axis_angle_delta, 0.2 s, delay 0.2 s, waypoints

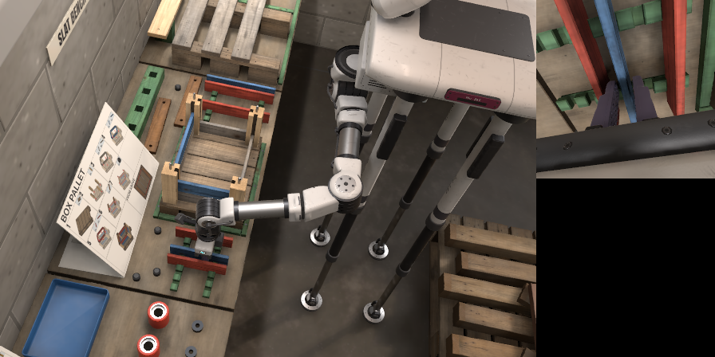R 551 473 52, -1 0 -100, 0 -100 0, 20. Base. Camera 413 1268 1583, 0 -59 -81, -98 -17 12

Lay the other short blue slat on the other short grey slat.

position: 0.0 0.0 -0.4; rotation: 0.37 -0.34 0.87 0.4; gripper: 0.0
base: 0.0 0.0 0.0
